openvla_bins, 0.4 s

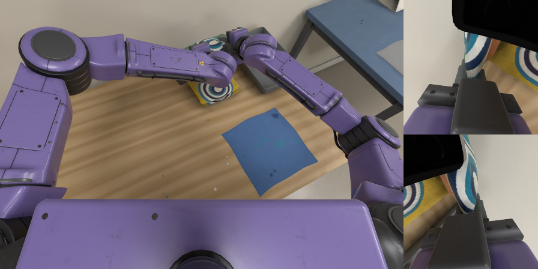R 78 -328 679, -38 -51 77, -22 -76 -61, 18. L -35 -272 656, -38 -51 77, 22 76 61, 18. Base. Head 0 66. Camera 654, 0 -41 -91

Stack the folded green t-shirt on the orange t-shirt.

136 149 136 128 128 128 35 136 149 136 128 128 128 34 128 128 128 128 128
